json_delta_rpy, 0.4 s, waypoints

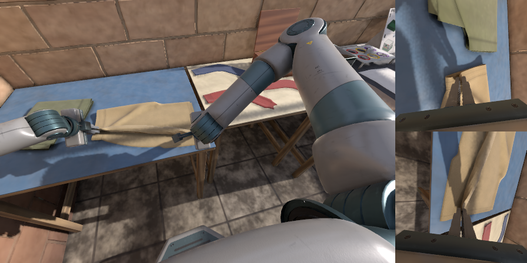R 542 -155 32, 60 -6 -80, 79 -9 61, 5. L 695 259 34, 60 -7 -79, 79 -8 61, 6. Base. Head -19 50. Camera 128 -24 567, 60 -21 -77, -32 -95 0

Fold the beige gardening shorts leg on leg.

{"right": {"position": {"x": -3.2, "y": 0.9, "z": -3.8}, "rotation": {"roll": -0.2, "pitch": -0.4, "yaw": 0.0}, "grip": 0.01}, "left": {"position": {"x": -1.3, "y": 0.5, "z": -1.6}, "rotation": {"roll": -0.2, "pitch": -0.4, "yaw": 0.0}}, "base": {"forward": -0.1, "left": 0.0, "turn_left": 0.0}}
